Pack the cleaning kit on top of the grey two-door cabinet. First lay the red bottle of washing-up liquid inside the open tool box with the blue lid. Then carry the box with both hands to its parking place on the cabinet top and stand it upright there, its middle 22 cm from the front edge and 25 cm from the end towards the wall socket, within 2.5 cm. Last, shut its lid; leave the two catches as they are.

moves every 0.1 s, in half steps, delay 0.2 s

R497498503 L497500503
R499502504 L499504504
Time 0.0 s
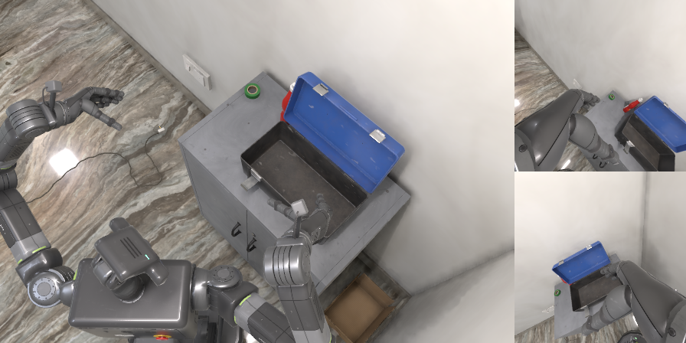C565 R520731340468560574594530517096t515488623i521606624m504606625r487607622l472604602e531758258 L409746408583556499515476404096t515512623i521394624m504394625r487393622l472396602e322774372

R497514506e508516510 L499516504e509524511
R499528507e511534518 L499532507e514544521
R498544509e512548522 L499548507497500500500e515560525
R500552508497500500500e514556521 L499554507e510564522
R497554506e514558518 L497556506e505564521
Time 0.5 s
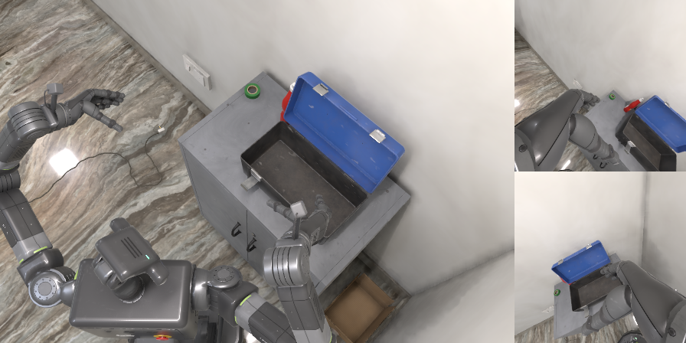C565 R520736341467559573594530518096t515488623i521606624m504606625r487607622l472604602e533764260 L409751408583556499515476404096t515512623i521394624m504394625r487393622l472396602e324781375

R497550503e509556517 L499552504e507560520
R497542503e505552515 L497546503e507552520
R499542504e504550517 L497544503e507550520
R499544504e504552517 L499544504e507550520
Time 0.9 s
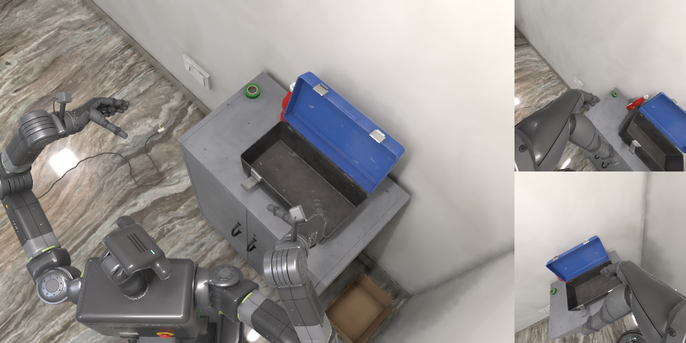C565 R520746342467560573594530517096t515488623i521606624m504606625r487607622l472604602e535775264 L409762409583556498515475404096t515512623i521394624m504394625r487393622l472396602e325793379

R497542503e502550515 L500542503e507548520
R497542503e501550517 L499542501e507548520
R496540502e501550517 L497542500e507548520
R497542500e502552518 L497544500e508550521
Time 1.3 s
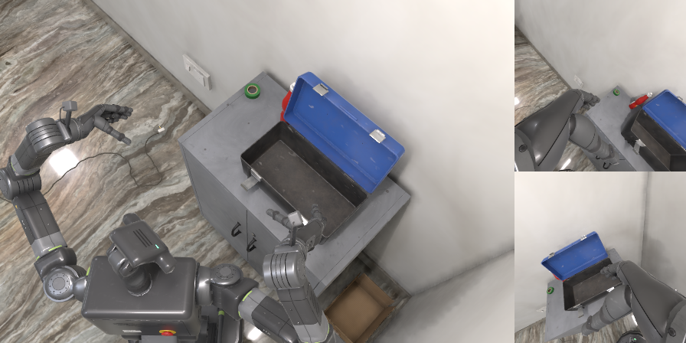C565 R520755342467560573594530517096t515488623i521606624m504606625r487607622l472604602e535785267 L409771410583556498515475404096t515512623i521394624m504394625r487393622l472396602e327803383

R499540499e502552518 L497540500e509546522
R499536499e499550518 L499534499e509542522
R498528496501500499500e494544519 L498524496e514534521
R497512492e495526512 L498510493e512518514
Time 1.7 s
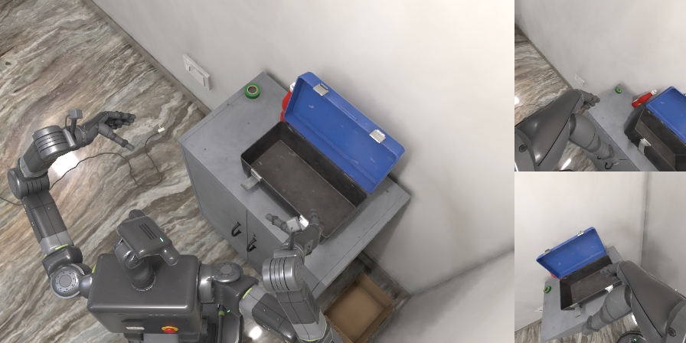C565 R520764342467560573594530517096t515488623i521606624m504606625r487607622l472604602e536796271 L409779409583556498515475404096t515512623i521394624m504394625r487393622l472396602e328812387

L498500493501500499500
hold
L497502500
L497502503
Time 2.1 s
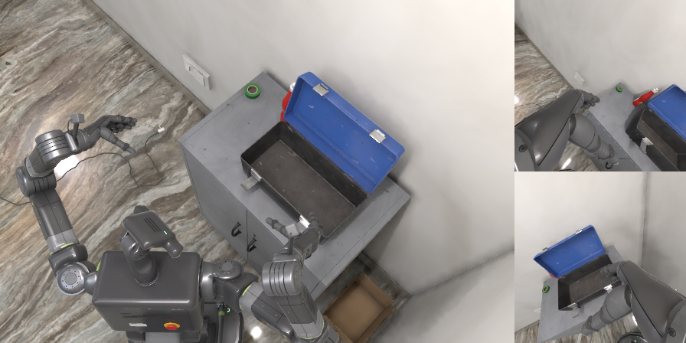C565 R520766341468560573594529517096t515488623i521606624m504606625r487607622l472604602e535799272 L409781408583555499515475404096t515512623i521394624m504394625r487393622l472396602e330814389

hold
R499502504501498499500t500503501i500497501m500496500r500496500l500497501
R503512506503494494500t500506502m500498500e504516493
R506526508504488487500t500501500i500499500m500499500r500499500l500501500e508532485
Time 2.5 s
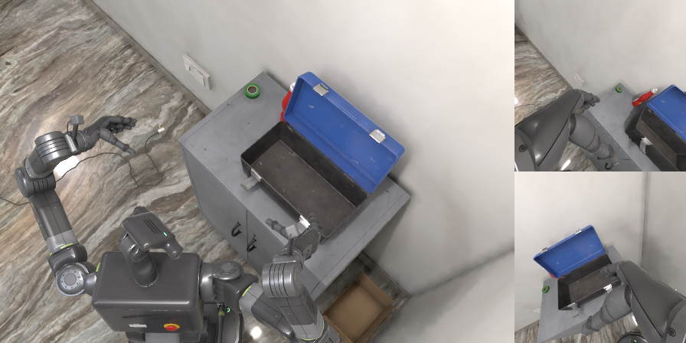C565 R520766341468560573594529518096t515488623i521606624m504606625r487607622l472604602e535799272 L409781408583555499515475404096t515512623i521394624m504394625r487393622l472396602e330815389

R510540512505482477500t500504501i500497501m500499500r500499500l500500501e513550482
R515550516504476471500t500499500i500499500l500500501e524564489
R516554520506474470500r500499500e539572508
R515554522506474470500m500499500
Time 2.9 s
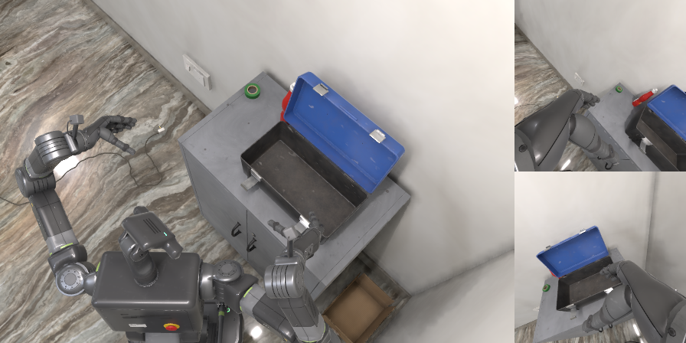C565 R522773343467561572594518527096t515492624i521603625m504604625r488603622l472603603e538808270 L409781408583555499515475404096t515512623i521394624m504394625r487393622l472396602e330815389

R512552525506474467500i500503499
R510548528504474469500
R507544531504474469500
R506540535503474467500
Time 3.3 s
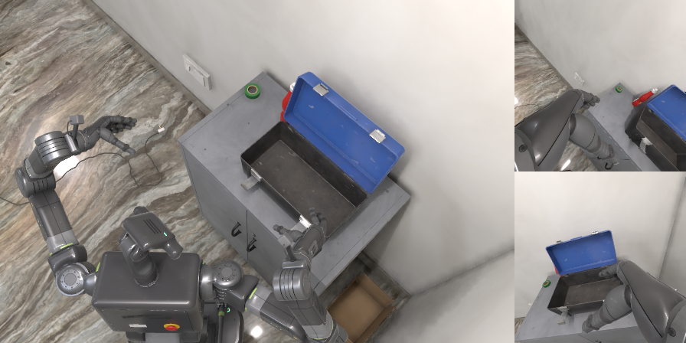C565 R525784347468565569589497545094t515491624i521598626m504603625r488603622l472602604e548823278 L409781408583555499515475404096t515512623i521394624m504394625r487393622l472396602e330815389

R502536542501476466500
R498530550498476466500
R493522558496478466500
R489516566494478465500
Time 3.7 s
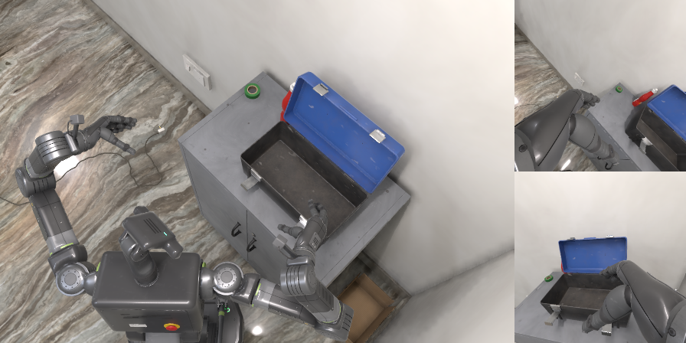C565 R526792354471570565577477560095t515491624i521599626m504602625r488603622l472602604e555834292 L409781409583555499515475404096t515512623i521394624m504394625r487393622l472396602e330815389

R484512577491480465500
R481506583491482465500
R480500582492486471500
R481498577492490476500e505496672
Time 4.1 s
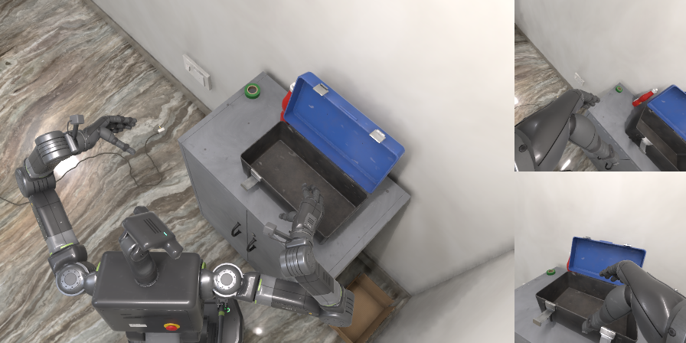C565 R525796368480579557559463572095t515491624i521599626m504602625r488603622l472602604e558832304 L409781408583555499515475404096t515512623i521394624m504394625r487393622l472396602e329815389

R478496577491492478500e491488649 Le497500500
R473492583487492472500e482470611 Le497500500
R469488591486494471500e476458592 Le500498500
R465486604483494471500e470452586 Le500498500
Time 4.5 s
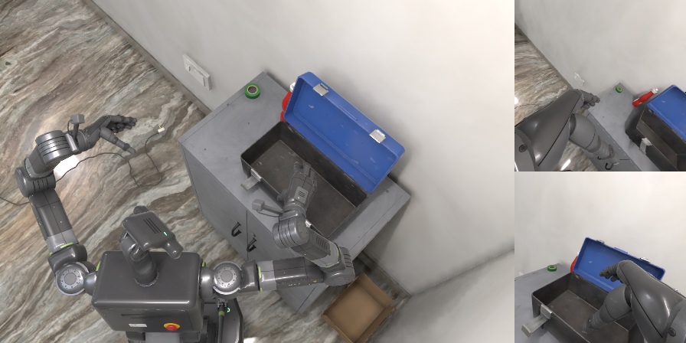C565 R521796384490586551547459578095t515491624i521599626m504602625r488603622l472602604e557829334 L409782409583555499515475404096t515512623i521394624m504394625r487393622l472396602e329815389

R463488612482496470500e464450581
R463490615482498470500e462446568
R463492618482500470500e459440557
R464494616480502471500e454436550
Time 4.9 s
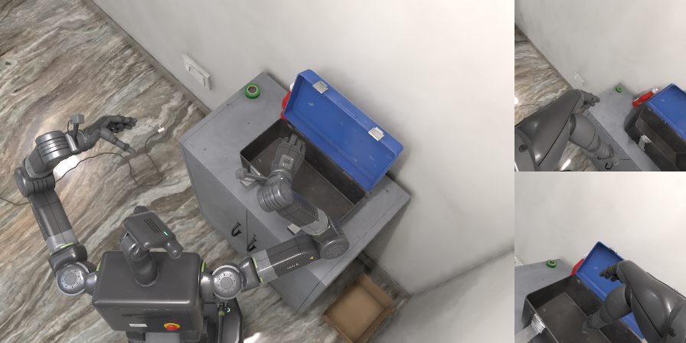C565 R515794405507592539535461585095t515491624i521599626m504602625r488603622l472602604e549818350 L409781409583555499515475404096t515512623i521394624m504394625r487393622l472396602e329814388

R467496613480502471500e444430549
R471500615479504470500e436430550
R474506617479504470500e426440557
R478516618476506470500
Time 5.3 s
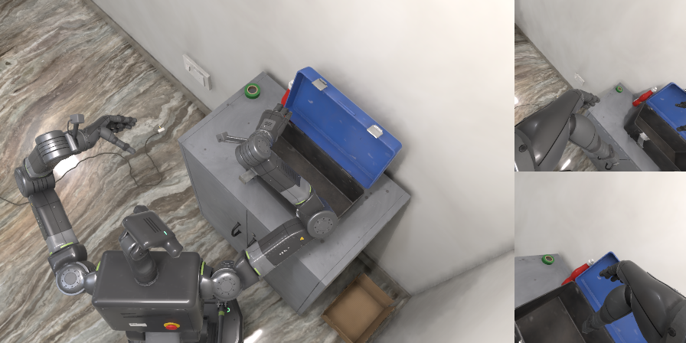C565 R509794428526593525528467590095t515491624i521599626m504602625r488603622l472602604e538804360 L409781409583555499515475404096t515512623i521394624m504394625r487393622l472396602e329814388

R484526615476506470500
R489538609476506470500
R497546601477506468500
R506556592477506468500
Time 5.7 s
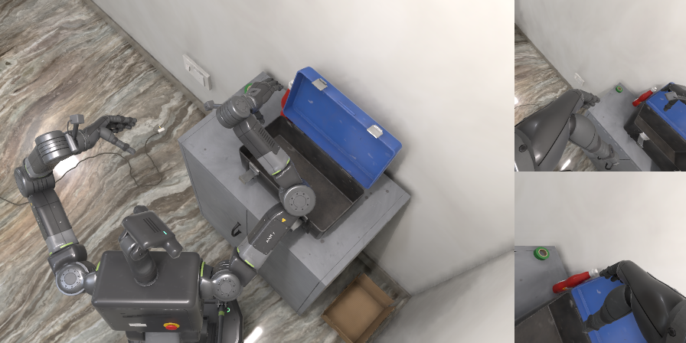C565 R506797450547588508526478594095t515491624i521599626m504602625r488603622l472602604e520797374 L409782409583555499515475404096t515512623i521394624m504394625r487393622l472396602e329814388

R512566584476506470500
R518576578475506471500
R522586574475506469500
R526598564476506470500
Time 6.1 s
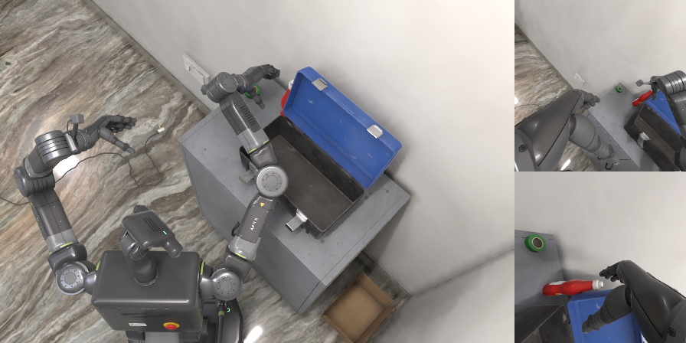C565 R507807468565576491527488596095t515491624i521599626m504602625r488603622l472602604e503800385 L409782409583555499515475404096t515512623i521394624m504394625r487393622l472396602e329814388

R528604555477504471500
R530596535482502481500
R530582517491502489500
R528562502496500496500
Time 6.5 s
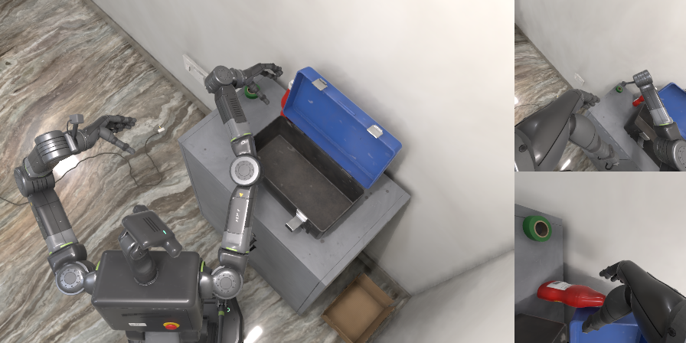C565 R513825480578558477530498595095t515491624i521599626m504602625r488603622l472602604e487812394 L408782409583555499515475404096t515512623i521394624m504394625r487393622l472396602e329814388

R524544495499500499500
R513524495
R504510496
hold
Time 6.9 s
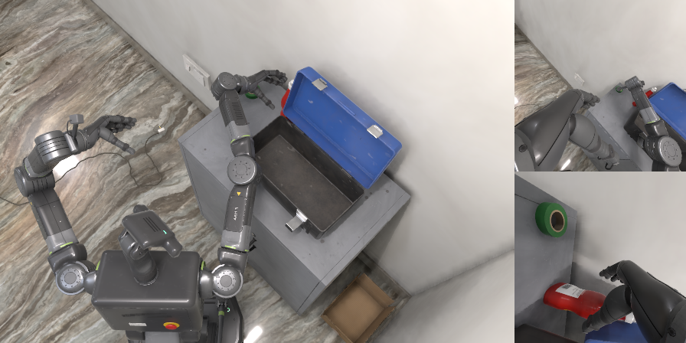C565 R517836481580554474530500595095t515491624i521599626m504602625r488603622l472602604e491816395 L409781409583555499515475404096t515512623i521394624m504394625r487393622l472396602e329814388

hold
hold
hold
R501498496
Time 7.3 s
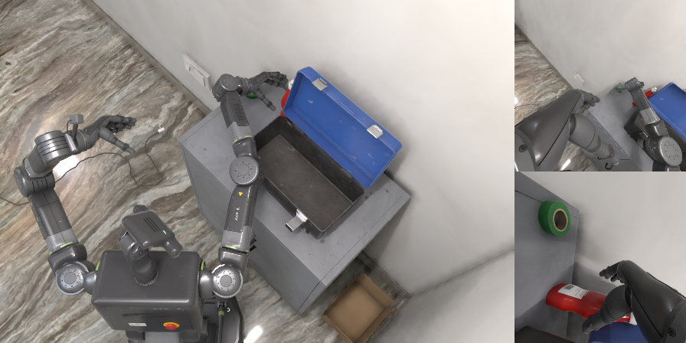C565 R517837481580555474530500595095t515491624i521599626m504602625r488603622l472602604e492816395 L408782409583555499515475404096t515512623i521394624m504394625r487393622l472396602e329814388

R501496493
R501496493
hold
hold
hold
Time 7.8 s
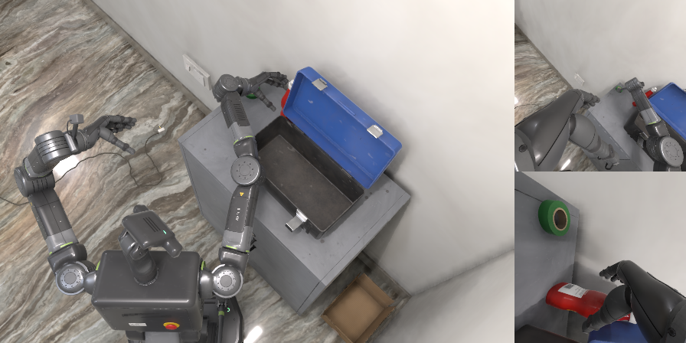C565 R518837481580555474530500595095t515491624i521599626m504602625r488603622l472602604e493816394 L409782409583555499515475404096t515512623i521394624m504394625r487393622l472396602e329814388

R513506495496498499500t500504500i500500499m500496500r500497500l500499501
R527516492493498496500i500500499
R541524488493498496500i500501499m500497500l500498501
R545526487r500499500
R543524485497500500500
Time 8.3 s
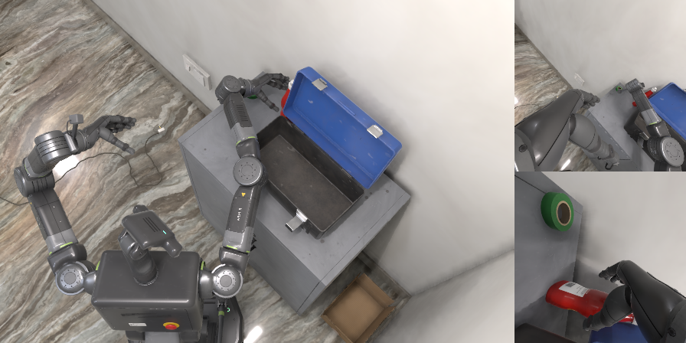C565 R522839480581552473529504596087t515495624i521595627m504599625r488600622l472600605e496817394 L408782409583555499515475404096t515512623i521394624m504394625r487393622l472396602e329814388

R536520484l500501500
R526514486i500505498e525502490
R518510489e517500494
R508504494e504496496
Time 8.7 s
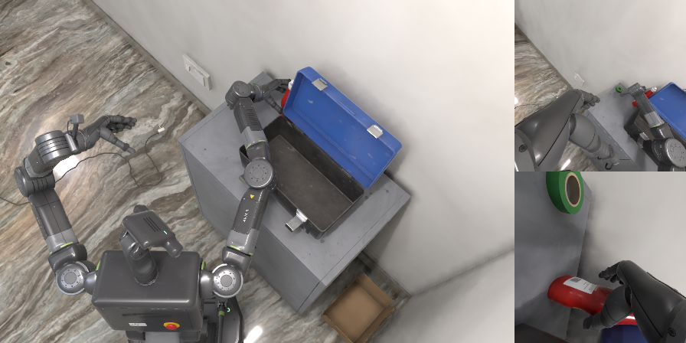C565 R530844478581552473529505596087t515495624i521595627m504599625r488600622l472599605e504818392 L409782409583555499515475404096t515512623i521394624m504394625r487393622l472396602e329814388

hold
R500496497i501504498
Rt500504500i501506498m500497500r500497500
Rt500507500i500504498m500495500r500495500l500499501
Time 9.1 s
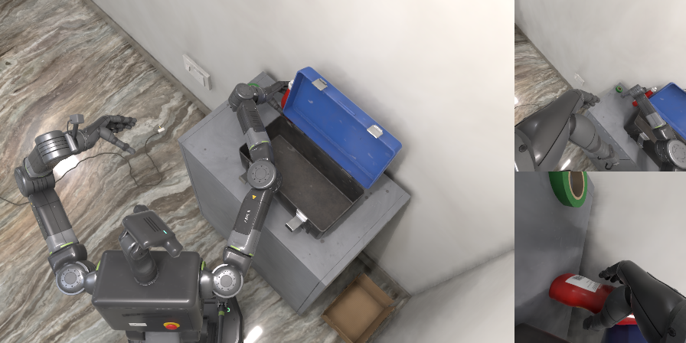C565 R531845477581552473529505596087t515495624i521596627m504599625r488600622l472599605e505817391 L409782409583555499515475404096t515512623i521394624m504394625r487393622l472396602e329814388

Rm500495500r500495500
Rt500506500m500495500r500495500l500497501
Rt500506500m500495500r500495500l500495502
Rt500501500m500495500r500495500l500495502
Ri501508498m500495500r500495500l500494502
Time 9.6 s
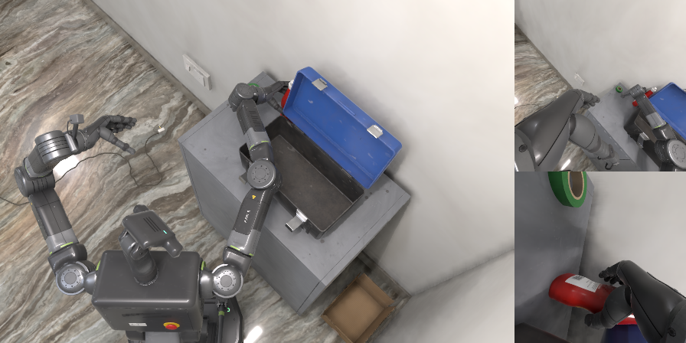C565 R531845477581552473529505595076t515503624i520595627m504592625r488593622l473595607e505817391 L409781409583555499515475404096t515512623i521394624m504394625r487393622l472396602e329814388

Rm500495500r500495500l500495501
Rm500495500r500495500l500497500
Ri500503499m500495500r500495500l499500499
Rm500495500r500495500l499505498
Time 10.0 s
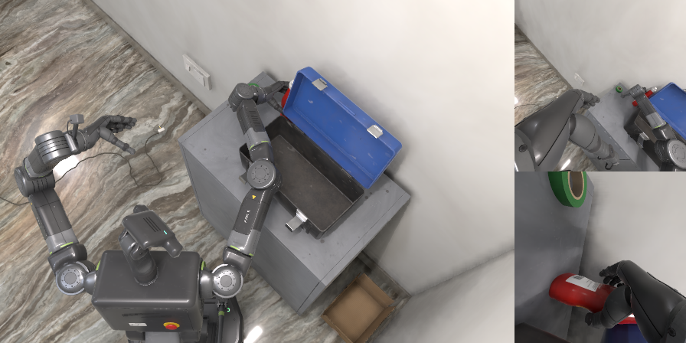C565 R531845477581552473529505595076t515503624i521602625m504586625r488587622l473584611e505817391 L409782409583555498515475404096t515512623i521394624m504394625r487393622l472396602e329814388

Rm500495500r500495500l499507498
Rm500495500r500495500
Rt500503501m499500500r500506500
Rt500517500i500494502m500497499
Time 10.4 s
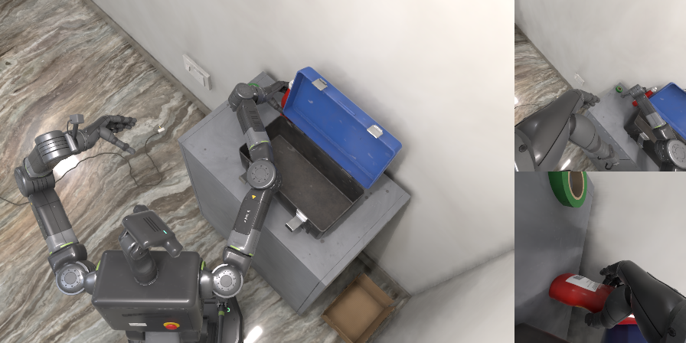C565 R531845477581552473529505596074t515503624i521603625m504581625r488581622l473586610e505817391 L409782409583555498515475404096t515512623i521394624m504394625r487393622l472396602e329814388

Rt501531497i500486503m500494498l499502500
Rt502537493i499482503m501489497r500502500
Rt500527495m501485497r500496500
Rt499522495i500491499m501478496r500495500l500499500
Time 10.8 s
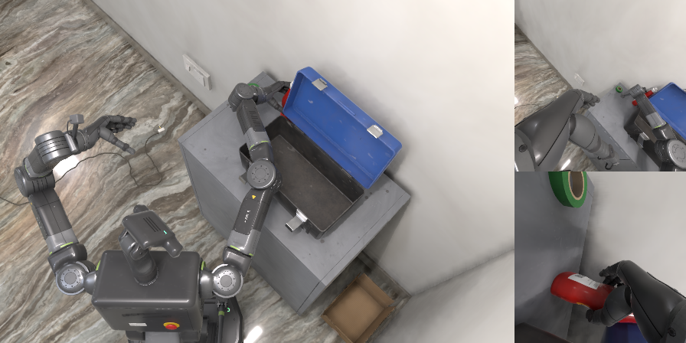C565 R531845477581552472529505595056t517516624i521591628m504584625r488587622l473589609e505817391 L409781409583555499515475404096t515512623i521394624m504394625r487393622l472396602e329814388

Rt499520494i500491497m500478495r500495500
Rm500477494r500495500l500498500
Rt499522493i500494498m501476494r500495500
Rt500530490i500487497m501469492r500495499l500498500
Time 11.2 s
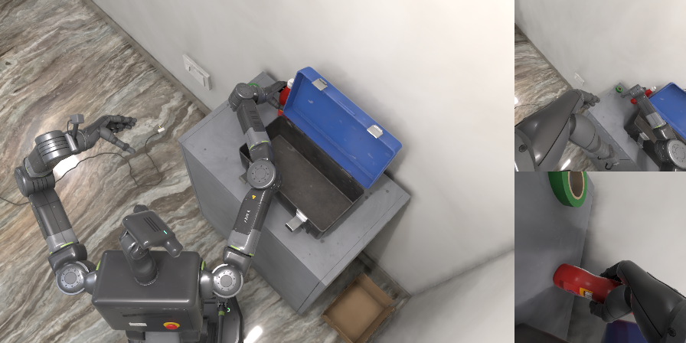C565 R531845477581552472529505595040t517525623i520580627m504579626r488582622l472588609e505817391 L409782409583555498515475404096t515512623i521394624m504394625r487393622l472396602e329814388

Rr500495499
R499494499
hold
Rt499533489m503472490r500497500l500499500
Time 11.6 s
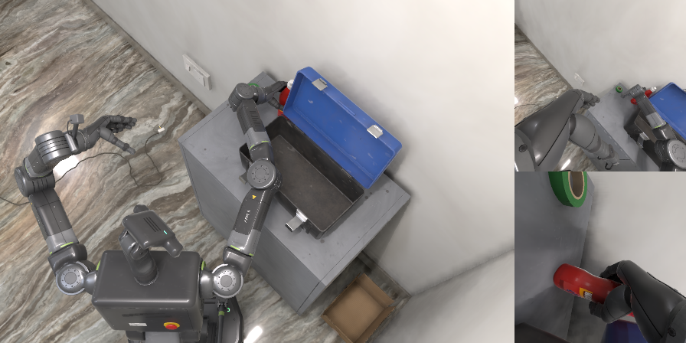C565 R531845477581552472529505595038t517523624i520577626m502576627r488577621l473585609e505817391 L409782409583555499515475404096t515512623i521394624m504394625r487393622l472396602e329814388

R497496497
Rt497533488i500491498r500497500l500499500
Rt496530490i500493499m503473490l500499500
R493494502t495523494i500497500m503475491r500498500
R486488512
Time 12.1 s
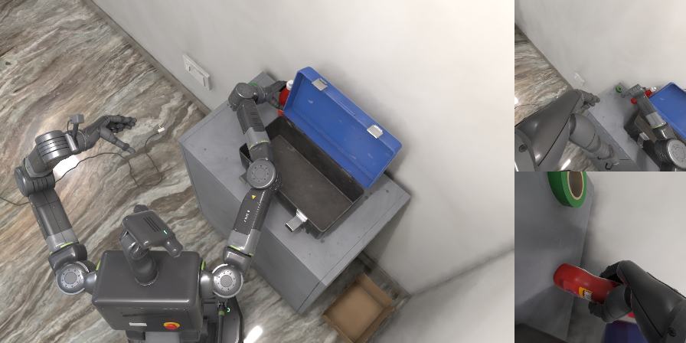C565 R531845477581552472529505595038t518523624i521577625m502575627r487576621l473584609e505817391 L409781409583555499515475404096t515512623i521394624m504394625r487393622l472396602e329814388

R475478518500494500500t495525492i500496499
R466468523503488500500t496530490i500495499m500474490l500499500
R455450513503482500500t497533489i500493499m500473490r501497500
R448434498501478501500t498534488r500495499
